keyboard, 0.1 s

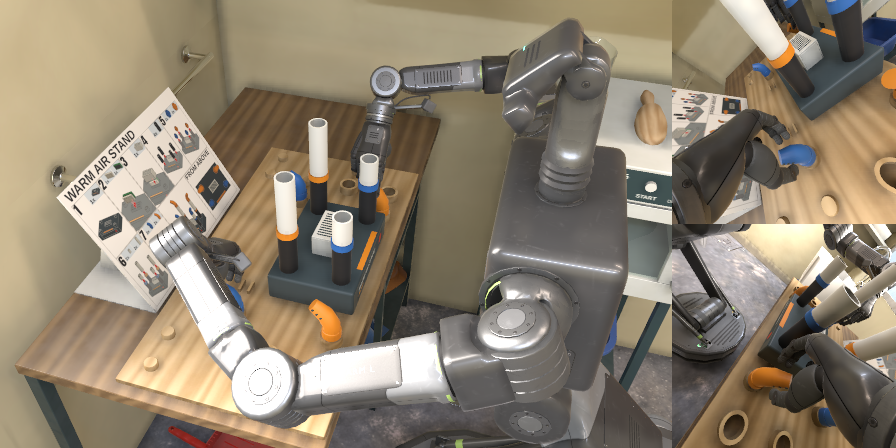R 94 900 1178, 0 100 0, -31 0 -95, 42, tips 15 18 124, 24 75 125, 6 76 125, -10 40 66, -21 39 59. L -203 911 871, 0 100 0, -31 0 -95, 41, tips 15 -19 124, 23 -75 125, 6 -75 125, -10 -40 66, -21 -39 60. Base. Camera 1009, 0 65 76, 100 0 0

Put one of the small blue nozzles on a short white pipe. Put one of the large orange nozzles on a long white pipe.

R> d1 f3 x13 thumb 0 6 0 index 0 -5 0 middle 0 -5 0 L> f2 x12 thumb 0 -5 0 index 0 6 0 middle 0 6 0
